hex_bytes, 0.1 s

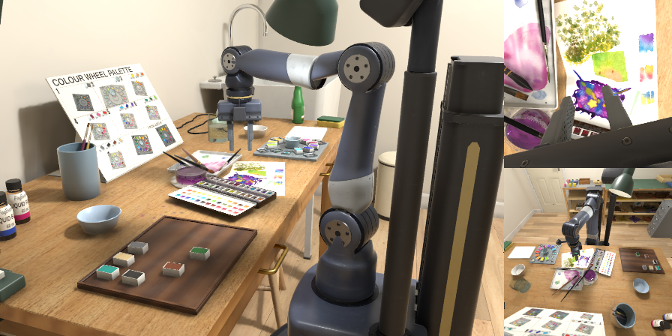R -31 319 1143, 1 100 1, 100 -1 0, 37. Base. Camera 402, 0 32 95, 100 1 0

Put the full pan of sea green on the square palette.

6EE78E7FE803801832A9D800800800
